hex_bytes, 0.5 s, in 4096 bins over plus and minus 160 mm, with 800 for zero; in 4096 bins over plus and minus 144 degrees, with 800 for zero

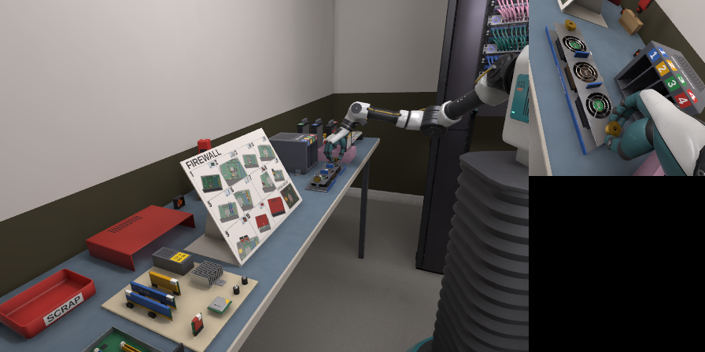R 300 427 1362, 0 100 0, -98 0 -22, 21, tips 16 28 124, 24 65 125, 6 64 125, -9 42 57, -22 42 51. Base. Camera 479, -2 34 94, 100 6 0

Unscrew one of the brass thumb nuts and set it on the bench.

8127FC7FC8058029F0A4D7F77B38037F584880180085180E7F97EB84E7FC7EA846800800800
